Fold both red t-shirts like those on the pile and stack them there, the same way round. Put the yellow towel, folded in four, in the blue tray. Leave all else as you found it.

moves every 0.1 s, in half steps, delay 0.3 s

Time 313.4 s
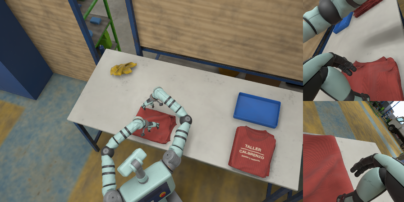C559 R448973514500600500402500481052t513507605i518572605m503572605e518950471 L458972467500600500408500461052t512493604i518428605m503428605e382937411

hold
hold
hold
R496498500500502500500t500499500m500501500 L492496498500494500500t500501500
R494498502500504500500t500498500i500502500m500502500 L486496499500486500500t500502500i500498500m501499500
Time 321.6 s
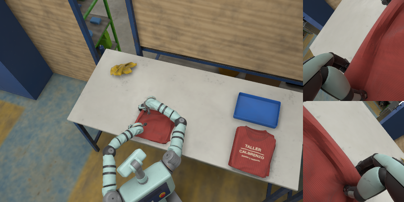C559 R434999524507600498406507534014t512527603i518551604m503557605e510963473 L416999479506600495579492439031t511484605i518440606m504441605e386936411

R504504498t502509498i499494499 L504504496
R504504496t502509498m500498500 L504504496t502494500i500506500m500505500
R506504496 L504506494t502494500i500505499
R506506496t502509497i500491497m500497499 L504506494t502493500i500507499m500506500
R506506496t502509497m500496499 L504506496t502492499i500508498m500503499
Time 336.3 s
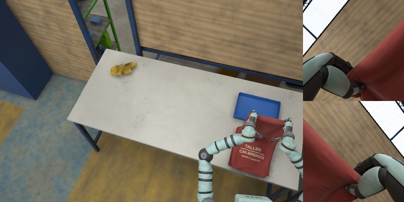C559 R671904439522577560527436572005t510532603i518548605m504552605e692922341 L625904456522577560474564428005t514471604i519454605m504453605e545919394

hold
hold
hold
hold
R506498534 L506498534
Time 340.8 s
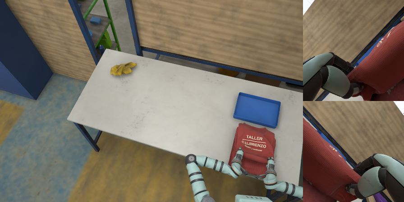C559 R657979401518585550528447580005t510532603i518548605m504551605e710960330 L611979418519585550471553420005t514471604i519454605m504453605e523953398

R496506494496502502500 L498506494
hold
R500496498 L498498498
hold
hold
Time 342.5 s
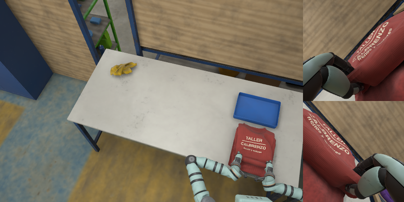C559 R656986398516588544530453583005t510532603i518548605m504551605e710964329 L609986415516588544470547417005t514471604i519454605m504453604e523957397

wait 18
R495500486498500500500 L497500486498500500500
R491504475496500502500 L492504473496500500500
R490506471496500502500 L490506469496500502500
R490506471496500502500e500502496 L490506471496500502500
R493502482e502498498 L495502482
Rt504514495
hold
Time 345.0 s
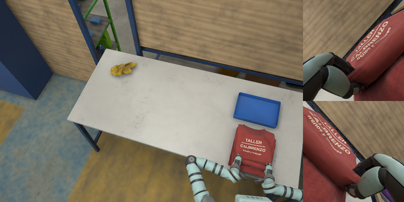C559 R654988393515590541531456584005t510531603i518548605m504551604e710966329 L607988409515590542469544416005t514472604i519454605m504453604e523959397

hold
hold
hold
hold
hold
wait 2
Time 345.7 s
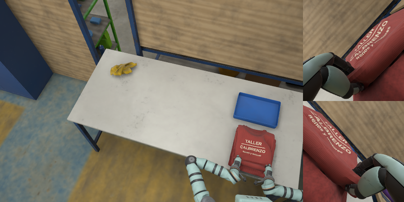C559 R654988392515590541531456585005t510531603i518548605m504550604e710965329 L607988409515590541469544416005t514472604i519455605m504453604e523959397

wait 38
Rt504512496i499491497m500497499 Lt500486496i498509497m500504499
Rt503502499i500501500m499504500 Lt500496498i499499499m499495500
Rt503487501i500513501m499513501 Lt499510500i499485501m499485501
Rt502481501i500519501m499517501 Lt499517500i500479500m500482500
Rt502480501i500519500m500514501 Lt499519500i500479499m500481500
Rt500487500i500511499 Lt500512500i500488499m500490500
Rt500495500i500503500m500502500 Lt500505500i500496500
hold
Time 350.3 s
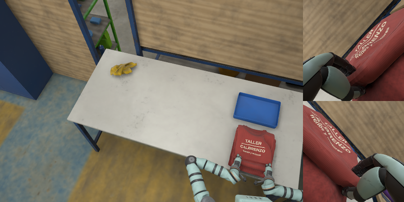C559 R653988392515590541531456585031t512519605i518562606m503563605e710965329 L607988409515590541469544416030t513482604i518439606m503439605e523959397

Ri500499500 Lt500499500
Lm500501500
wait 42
R495496488496500502500 L495496488494500502500
R491496475490500503500 L491496475490500505500
R486494463484500505500 L486494463484500507500
R483492453480500507500 L483492453480500507500
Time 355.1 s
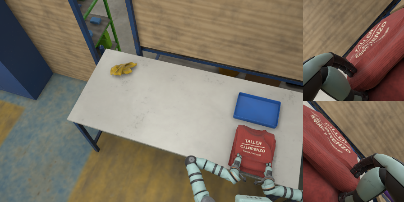C559 R653988392515590540531457585044t513511605i518567605m503568606e710965329 L607988408515590541469543415044t513489604i518432605m503433605e523959397

R481490447477500509500 L481490447477500509500e506466504
R481492447477500509500 L481490447477500509500
R484492457482500507500 L484492457482500507500
R488494471486500503500 L490494469488498505500
R493496484492500502500 L495498484
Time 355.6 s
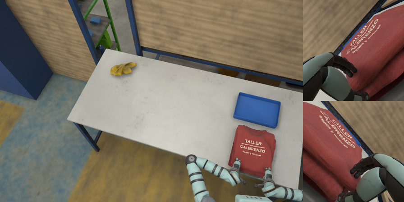C559 R650987381510596526533472590044t513511605i518568605m503568606e710962330 L603987398510596526467528410044t513489604i518432605m503433605e524954398

L498498494498500502500
hold
hold
L500496498
hold
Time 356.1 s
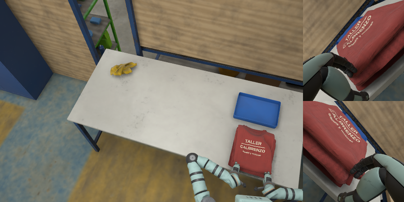C559 R647987374506598516533483593044t513511605i518568605m503568606e709956332 L601987391506598517467517407044t513489604i518432605m503433605e525948398

L502496498
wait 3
L500496498
R500494498 L500494498
R504474498 L496474502498500500500
R510448501498500502500 L492448508496500500500
R516428507494500502500 L489428515496500502500
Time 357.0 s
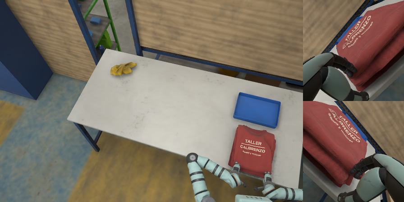C559 R647987375506599516533483593044t513511605i518568605m503568606e709956332 L601987391506598517467517407044t513489604i518432605m503433605e525948398

R521416513494500502500 L489416523494500502500
R525416523494500504500e507464488 L490416533494500502500e477472487
R526420532492500504500e498476496 L494420540494500504500
R528428540492500502500e498484502 L499428548494500504500
R531432544494500502500e492486508 L503432554494500502500
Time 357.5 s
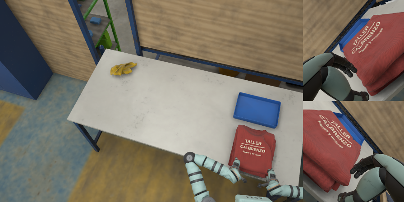C559 R652970377505599512533487593044t513511605i518568605m503568606e712943328 L599970396505599512466513407044t513489604i518432605m503433605e519937395

R533436550494500502500e489492513 L506436560494500502500
R537442556494500502500e485496519 L510440567494500502500
R540450564496502502500e478502527 L516448573494500502500
R540456566496502502500e472508534 L518458577496500504500
R533470556496500500500e474508531 L516470565498500502500
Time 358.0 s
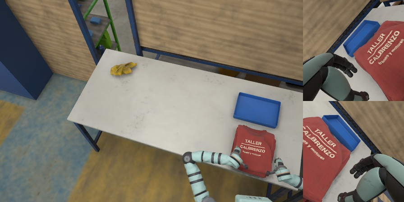C559 R659953388502600505533495594044t513511605i518568605m503568606e710938329 L599953409502600505466506406044t513489604i518432605m503433605e520933395

R524482541498500500500 L511482547498500500500
R511490521 L505490524
R502494504 L502494504
hold
hold
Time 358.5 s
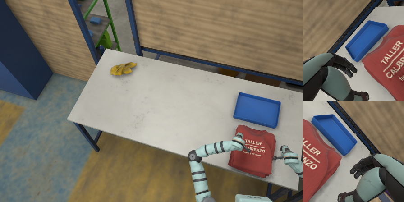C559 R669943404500600499534501594044t513511605i518568605m503568606e704938336 L603943428500600499466499406044t513489604i518432605m503433605e529933397

hold
B500502500
B501505500
B502509500
B502514500
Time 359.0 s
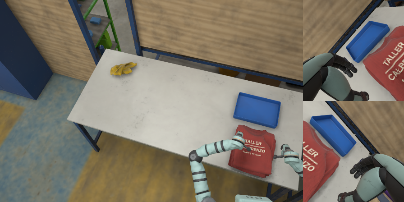C559 R669943405500600500534500594044t513511605i518568605m503568606e704938337 L604943429500600500466500406044t513489604i518432605m503433605e530933397

B502518500
B503522500
B504526500
B505530500
B506533500
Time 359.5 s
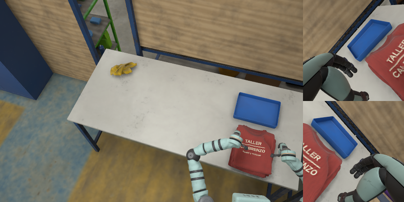C559 R663943409500600500534500594044t513511605i518568605m503568606e696938341 L597943432500600500466500406044t513489604i518432605m503433605e522933401

B506537500
B506541500
B507544500
B507547500
B507550500
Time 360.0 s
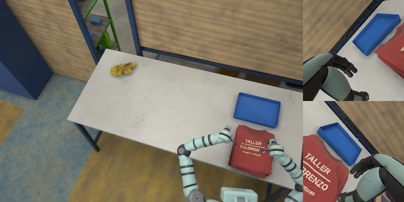C559 R649943417500600500534500594044t513511605i518568605m503568606e684938348 L584943441500600500466500406044t513489604i518432605m503433605e509933409

B508553500
B509556500
B509559500
B510561500
B510563500
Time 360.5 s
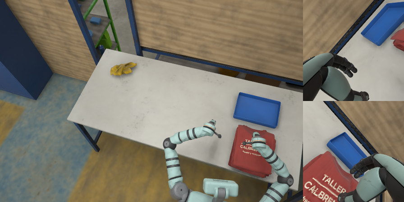C559 R623943431500600500534500594044t513511605i518568605m503568606e654938364 L557943455500600500466500406044t513489604i518432605m503433605e480933425

B510565500
B510567500
B511569500
B511570500
B511571500
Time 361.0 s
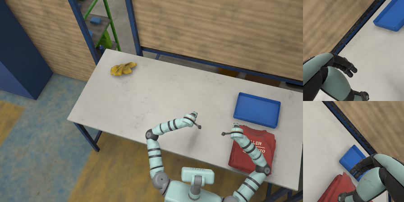C559 R592943449500600500534500594044t513511605i518568605m503568606e623938382 L526943473500600500466500406044t513489604i518432605m503433605e448933443

B511571500
B511572500
B511573500
B511574500
B511573500
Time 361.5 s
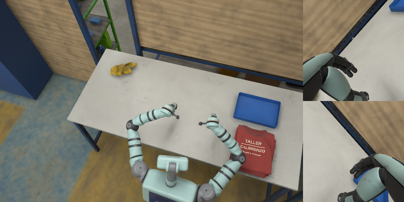C559 R560943466500600500534500594044t513511605i518568605m503568606e595938398 L494943490501600500466500406044t513489604i518432605m503433605e420933458

B512573500
B512572500
B511572500
B510570500
B510569500
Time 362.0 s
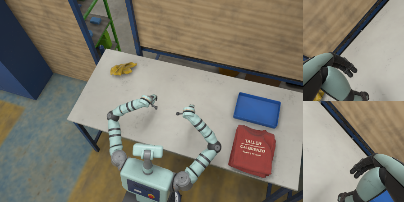C559 R524943486500600500534500594044t513511605i518568605m503568606e559938418 L458943510501600500466500406044t513489604i518432605m503433605e384933478

B511568500
B511566500
B510564500
B509562500
B509560500
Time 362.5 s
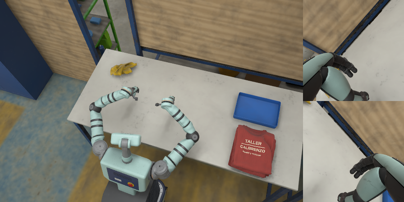C559 R486943507500600500534500594044t513511605i518568605m503568606e518938441 L420943531501600500466500406044t513489604i518432605m503433605e343933501

B509557500
B509555500
B508552500
B507549500
B507546500
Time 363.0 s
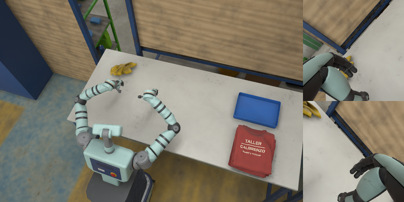C559 R456943524500600500534500594044t513511605i518568605m503568606e489938457 L390943548501600500466500406044t513489604i518432605m503433605e314933518

B507542500
B506539500
B505535500
B505531500
B505528500
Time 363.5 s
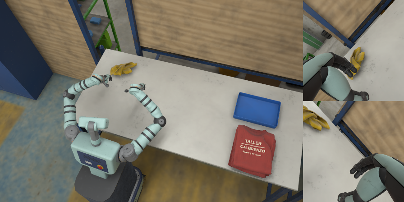C559 R433943537501600500534500594044t513511605i518568605m503568606e467938469 L368943561501600500466500406044t513489604i518432605m503433605e292933530

B504524500
B503520500
B502516500
B502512500
B501508500
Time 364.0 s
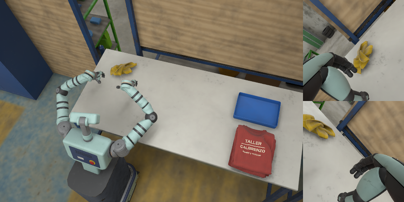C559 R419943545500600500534500594044t513511605i518568605m503568606e454938476 L354943569501600500466500406044t513489604i518432605m503433605e279933537

hold
hold
hold
R502502504 L497508514m500499500
R499508514502500500500i500501500m500501500 L492522536t500501500
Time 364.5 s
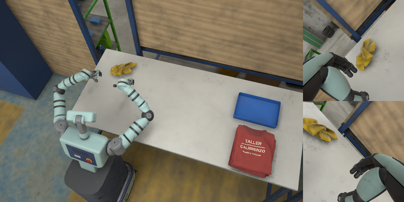C559 R415943547500600500534500594044t513511605i518568605m503568606e450938478 L349943571501600500466500406044t513489604i518432605m503433605e276933539

R497516524504500498500 L489534555
R500518530504500498500t500499500 L486544567i500499500m500499500
R500518530504500498500 L486546569
R500518528506500498500i500501500m500501500 L488546569
R500518528506500498500 L488546569
